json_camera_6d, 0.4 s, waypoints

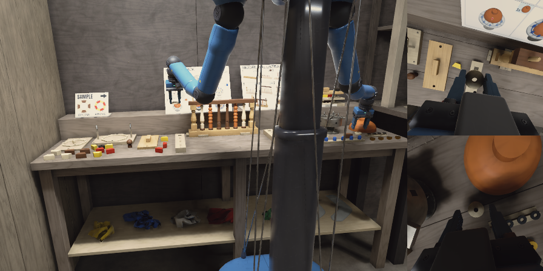R 925 -54 1668, 6 83 56, 100 -1 -9, 57. L -164 -198 1607, -2 83 56, 99 -6 13, 38. Base. Camera 478, -3 -96 -27
{"right": {"position": [0.925, -0.054, 1.668], "rotation": [0.071, -0.560, 0.826, 0.996, -0.006, -0.090], "gripper": 0.057}, "left": {"position": [-0.164, -0.198, 1.607], "rotation": [-0.146, -0.554, 0.820, 0.989, -0.064, 0.134], "gripper": 0.038}, "base": [0.000, 0.000, 0.000]}

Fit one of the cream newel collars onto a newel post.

{"right": {"position": [0.925, -0.054, 1.669], "rotation": [0.067, -0.559, 0.826, 0.996, -0.006, -0.084], "gripper": 0.057}, "left": {"position": [-0.090, -0.240, 1.655], "rotation": [-0.176, -0.551, 0.816, 0.984, -0.074, 0.162], "gripper": 0.028}, "base": [0.000, 0.000, 0.000]}
